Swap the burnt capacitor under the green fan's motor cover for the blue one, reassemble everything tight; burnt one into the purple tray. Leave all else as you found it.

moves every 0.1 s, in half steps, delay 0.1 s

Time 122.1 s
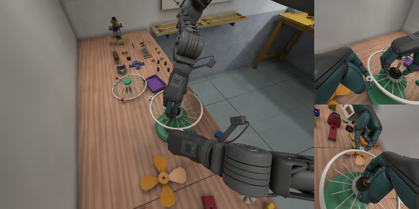C550 R515607335500600500436500423045t515517624i524577626m506577626r490540566e541566444 L518605308508576564599499489004t515468624i516441626m507456563r490457556e627564263

R501500498502620501500
R500500500502620501500e569538396
R499502502502620501500
R500500500504586502500e538510414
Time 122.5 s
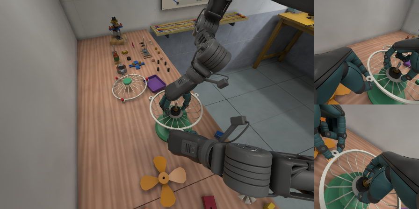C550 R515608335500600499400500498045t515517624i524577626m506577626r490540566e558575425 L518605308508577564599499489005t515468624i516441625m507456563r490457556e627564263

R505500498502540501500
R502500501502510501500
R501502503
Rt500502500i500497500m500497500
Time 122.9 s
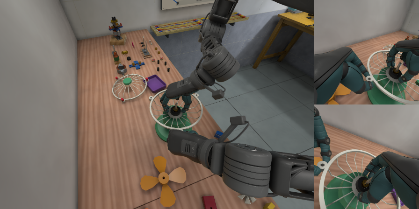C550 R515608335500600500401500516045t515517624i524577626m506577626r490540566e560575419 L518605308508577564599499489004t515468624i516441625m507456563r490457556e627564263

R500502500t500505500i500495500m500494500
R499504502i500494500
R500504500500496500500t500505500i500494500m500494500
R500502500500492500500t500499500i500494500m500494500
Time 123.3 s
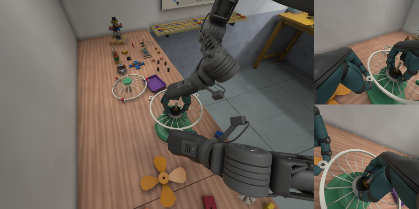C550 R515608335500600500401500515036t515520624i524572626m506572626r490540566e560575419 L518605308508577564599499489004t516468624i516441625m507456563r490457556e627564263

R500500500502480501500t500501500i500498500m500498500
R502502501500464500500t500509498i499496499m500496498r500500499
R502502501500434500500t501518496i499493498m500494497r500500497
R500500500501404498500t501521495i499490497m500490496e439476592
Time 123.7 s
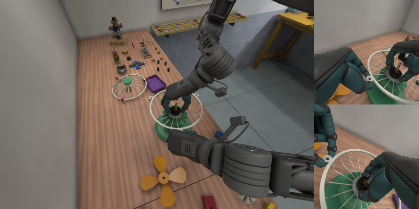C550 R515608335499600500401499488033t515522624i524570626m506570626r490540565e556574427 L518605308508576564599499489004t516468624i516441625m507456563r490457556e627564263

R499500502501386498500r500500497
R499500502498382499500t501520495i499489497m500489496r500500497e411448594
R502500501498382499500
R502500501499382497500r500500497
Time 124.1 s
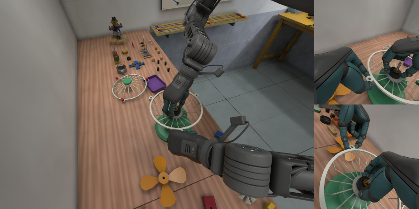C550 R515608335499600501441500419032t515523624i524569625m507570625r490540561e539565445 L518605308508576564599499489004t515468624i516441625m507456563r490457556e627564263

R501500503499386497500
R499500502499394497500r500501497
R499500502501400498500
R499500502501400498500
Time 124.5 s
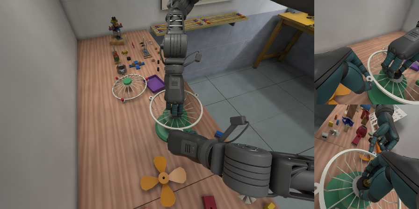C550 R515608335499600500504500400032t515523624i525569625m507570625r490541558e525554448 L518605308508577564599499489004t516468624i516441625m507456563r490457556e627564263

R499500502501400498500t503519496r500501498
R499500502501394498500
R499500502501386498500
R499500502501380498500
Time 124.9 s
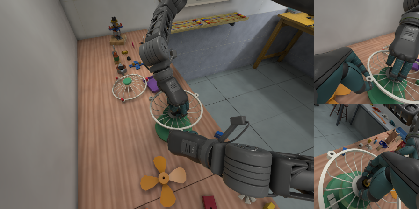C550 R515608334499600500577501436032t515523624i525569625m507570625r490542556e513546433 L518605308508577564599499489004t516468624i516441625m507456563r490457556e627564263

R499500502500380500500
R499500502500380500500
R499500502500380500500
R499500502500380500500e496466399
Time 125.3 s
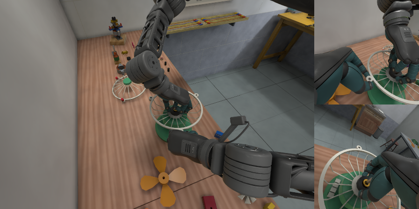C550 R516608334500600499599500516032t515523624i525569625m507570625r490542556e510541411 L518605308508577564599499489004t516468624i516441625m507456563r490457556e627564263

R499500502502386501500
R497500501502424501500
hold
R498500504500494500500
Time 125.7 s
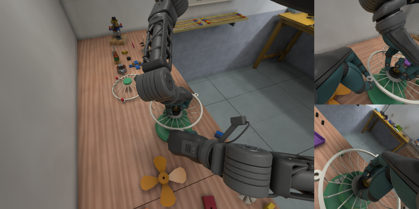C550 R516608334500600500576500565032t516523624i525569625m507570625r490542556e511537399 L519605308508577564599499489004t516468624i516441625m507456563r490457556e627564263

hold
hold
R497500501500504500500t502516496i498492498m499492498r500501500
R497500501500510500500t501506499i499497499m500497499
R499496502500526500500t500499500i500501500m500501500r500499500
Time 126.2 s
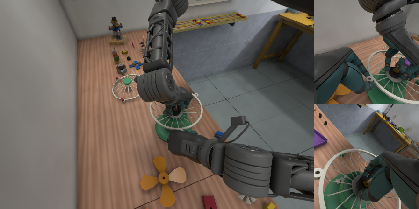C550 R516608334500600500575500566032t515522624i524569625m506570625r490542556e511537399 L519605308508577564599499489004t516468624i516441625m507456563r490457556e627564263

R499494502500548500500t501497500i501503500m501503500r500499500
R499494502500580500500t501495500i500504500m500504500
R500498500500606500500t501495500i500506500m500505500r500499504e497522584
R502500501500618500500t500497500i499504500r500499505
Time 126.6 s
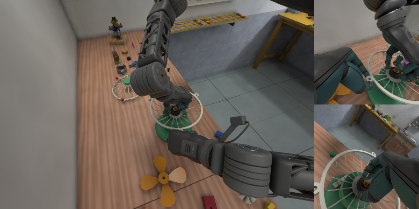C550 R515607335499600500596501529040t515519624i525573625m507574626r490542556e510541410 L518605308508577564599499489005t516468624i516441625m507456563r490457556e627564263

R500500500498620499500t500499500r500500507
R500500500497620501500r500499506
R500500500497620501500t500501500r500499505
R501498498498616499500e525514601
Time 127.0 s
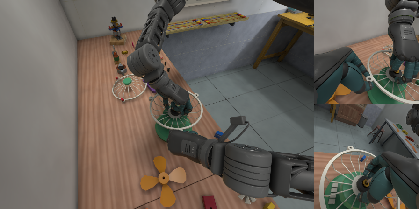C550 R515607335499600501586502448045t515516624i524576625m506577626r490541564e513546432 L518605308508576564599499489004t516468624i516441625m507456563r490457556e627564263

R503498499498612499500e535518585
R503498499497606501500
R503498499497602501500e551534553
R501498498497600501500
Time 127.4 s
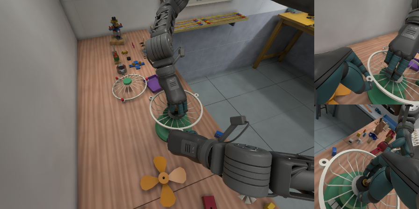C550 R515607335499600501533501406044t515517624i524576625m506577626r490540566e518549444 L518604308508576564599499489004t516468624i516441625m507456563r490457556e627564263

R501500498497602501500 Lt501490497
R501500498499604502500 Lt501491497i501507498
R503500499500610500500
R501498498499616502500
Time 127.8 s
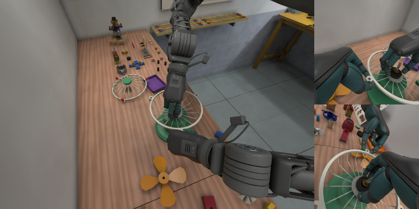C550 R515607335500600500463500407044t515517624i524576625m506577626r490540566e531559448 L518605308508576564599499489004t515467624i516441626m507456563r490457556e627564263

R500500500501620503500
R500500500501620503500
R500500500502620501500e579540390
R500502500502610501500
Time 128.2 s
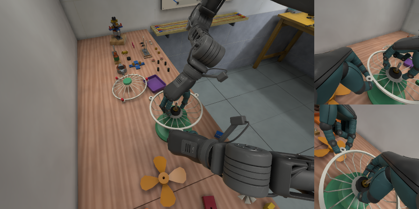C550 R515607335500600499403500474044t515517624i524576625m506577626r490540566e554574429 L518605308508577564599499489004t515467624i516441626m507456563r490457556e627564263

R503502499502570501500
hold
R501500503
hold
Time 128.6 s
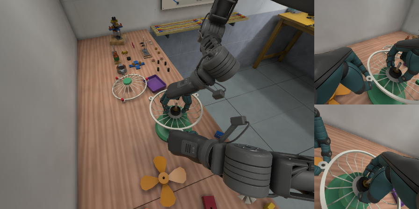C550 R515608335500600500401500516044t515517624i524576625m506577626r490540566e559575420 L518605308508577564599499489004t515467624i516441626m507456563r490457556e627564263

Rt500505500i500495500m500494500
R500502500
R499504502t500505500i500495500m500494500
R499504502500496500500t500499500i500495500m500494500
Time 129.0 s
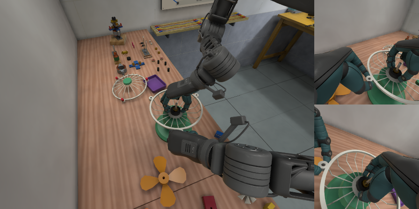C550 R516608335500600500401500515037t515520625i524572625m506572626r490540566e559575419 L518605308508577564599499489004t515467624i516441626m507456563r490457556e627564263

R499502502500490500500i500495500m500499500
R500502500500474500500i500495500
R502502501500452500500t500508499i500499500m500497499e471492548
R502500501500422500500t500516497i499496499m500493498r500501498
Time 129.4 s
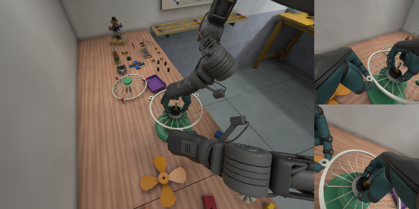C550 R515608335500600500400500507036t516518625i524569626m506570626r490540566e558575422 L518605308508577564599499489004t515467624i516441626m507456563r490457556e627564263

R502500501500396500500t501521496i499493498m499490497r500500497
R500500500501382498500t501521495i499491497m499490496e418454597
R500500500501380498500r500500497
R500500500499380497500r500500497
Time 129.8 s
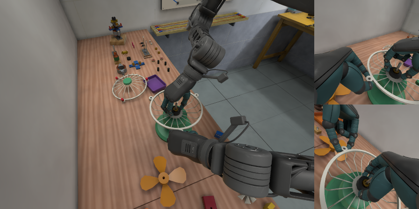C550 R515608335499600501417500444033t516522624i524570625m506570626r490540563e546570439 L519605308508576564599499489004t515467624i516441626m507456563r490457556e627564263

R502500501498382499500
R499498502498390499500r500500497
R499498502499398497500
R499500502499400497500
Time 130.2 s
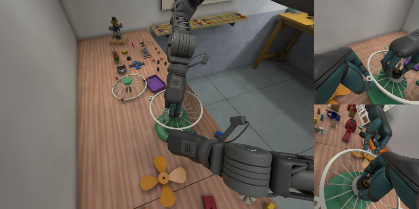C550 R515608335498600501485500401033t516522624i524570625m506570625r490540560e527556448 L518605308508576564599499489004t515467624i516441626m507456563r490457556e627564263

R500500500499400497500i499490498m500489497r500501498e439452457
R500500500501398498500
R499500502501390498500t500518496r500501498
R499500502501384498500
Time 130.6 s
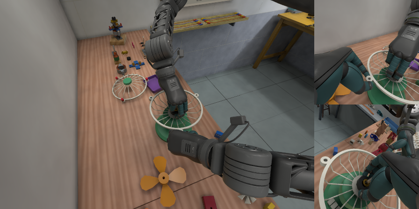C550 R515608335499600500561501420033t516523624i524570625m506570626r490541557e513545436 L518605308508577564599499489004t515467624i516441626m507456563r490457556e627564263

R500500500500380500500 Lt502492498i501508498
R500500500500380500500r500502499
R500500500500380500500e482464387
R499500502502380501500
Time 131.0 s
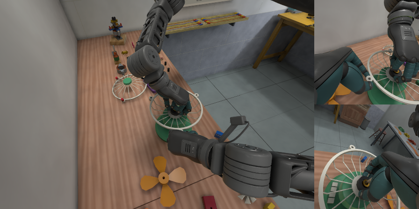C550 R516608335500600499600500493033t515522624i524570625m506570626r490543556e509540414 L518605308508577564599499489004t515468624i516441626m507456563r490457556e627564263

R499500502502380501500e498460400
R499500502502398501500
R497500501500442500500
hold
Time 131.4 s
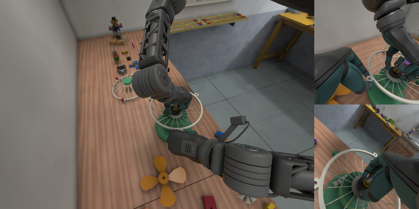C550 R516608334500600500581500559033t515522624i524569625m506569626r490544555e509535400 L518605308508577564599499489004t516468624i516441626m507456563r490457556e627564263

hold
R500500500
Rt501512498i499494499m500494498
R500500500500502500500t500502500i500499500m500499500
R500498500500512500500t500498500i500502500m500502500
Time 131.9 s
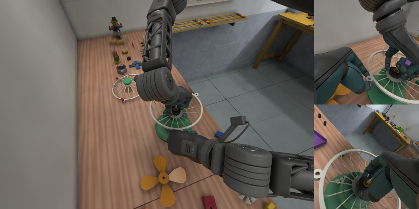C550 R516608335500600500576500566034t514521625i524570625m506570626r490544555e509535399 L518605308508577564599499489004t516468624i516441626m507456563r490457556e627564263

R500496500500532500500t500496500i500504500m500504500
R500494500500556500500t500495500i500506500m500507500r500499502
R499496502500586500500t501496500r500499505e493516566
R499500502500608500500t501499500m500503500r500499505
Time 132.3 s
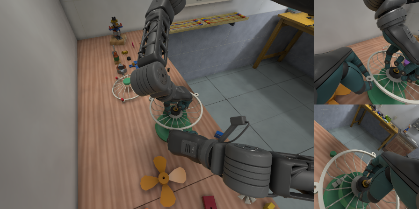C550 R516607334500600500591500542043t514517625i524575625m506575626r490543556e509536403 L518605308508576564599499489004t516468624i516441626m507456563r490457556e627564263

R499502502500618500500r500499505
R500500500500620500500r500499505
R500498500500620500500r500499504e513518615
R499500502497618501500r500499504
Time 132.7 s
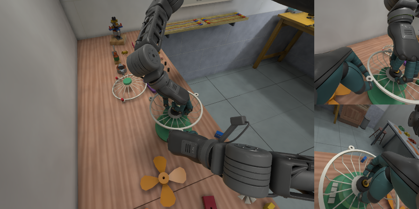C550 R515607335499600501587501451045t515517625i524576625m506577626r490541564e510542428 L519605308508576564599499489004t516468624i516441626m507456563r490457556e627564263

R502500501497616501500r500499502
R504498500498612499500e552538583
R504498497498604499500
R503502499497598501500e560548545 Li501509497
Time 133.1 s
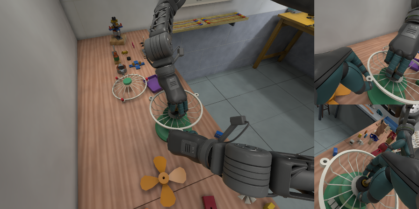C550 R515607335500600501535501406045t515517625i524576625m506577626r490540566e515545442 L518604308508576564599499489004t516468624i516441626m507456563r490457556e627564263

R500500500499598502500 Li501508497
R500500500499602502500
R501498498499606502500
R501500498499612502500
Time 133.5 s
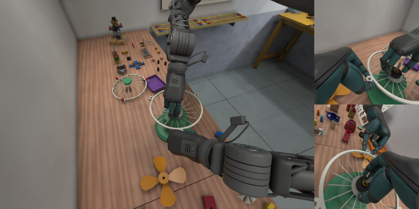C550 R515607335500600500458500409045t515517625i524576625m506577626r490540566e531559448 L518605308508576564599499489004t516468624i516441625m507456563r490457556e627564263

R501500498500618500500
R501500498502620501500
R500500500502620501500
R500502500502620501500e572536387
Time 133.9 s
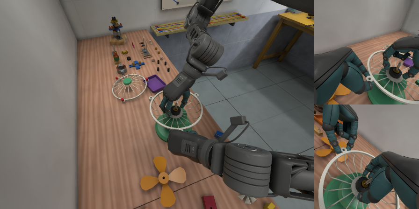C550 R515607335500600500408500461045t515517625i524576625m506577626r490540566e545570438 L519605308508577564599499489004t516468624i516441625m507456563r490457556e627564263

R503504499502600501500
R503502499504554502500
R502500501504516502500
R501500503502502501500
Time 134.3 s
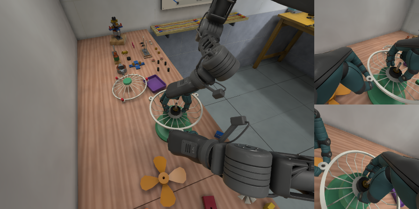C550 R515607335500600500401500516045t515517625i524576625m506577626r490540566e557575420 L518605308508577564599499489004t516468624i516441625m507456563r490457556e627564263

hold
hold
R500502500t500506500i500495500m501494499
R500504500500498500500
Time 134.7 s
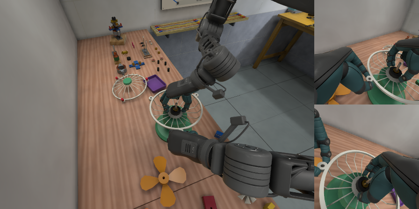C550 R515607335499600500401499516045t515517625i524576625m506577626r490540566e557575420 L518605308508577564599499489004t516468624i516441625m507456563r490457556e627564263

R501504498500494500500i500495500m500494500
R500502500500490500500t500500499i500495500m500495500
R500500500500476500500t500499500i500495500m499500500
R500500500500456500500t500501500i499499500m500499500
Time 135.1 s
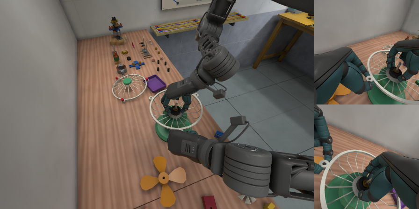C550 R515608335499600500401499511036t515520624i524570626m506571626r490540566e557575421 L518605308508577564599499489004t516468624i516441625m507456563r490457556e627564263

R500502500501424498500t500510499i499498499m500497499r500500499e453482573
R500500500501398498500t501516497i499494498m500493498r500500497
R499500502500384500500t501516496i499492498m500492497e422454599
R499500502498382499500t501517496i499492498m500491497r500500497
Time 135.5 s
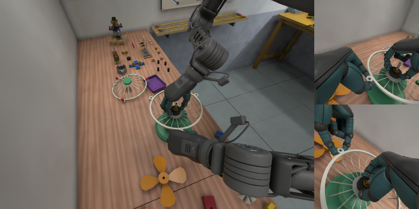C550 R515608335499600501416500445033t515522624i524569625m506570625r490540563e544569439 L519605308508576564599499489004t516468624i516441625m507456563r490457556e627564263

R499498502498382499500t501518496i499491498m500490497r500500497
R499498502499382497500t501519495
R499498502499390497500r500500497
R497498501499400497500r500500497
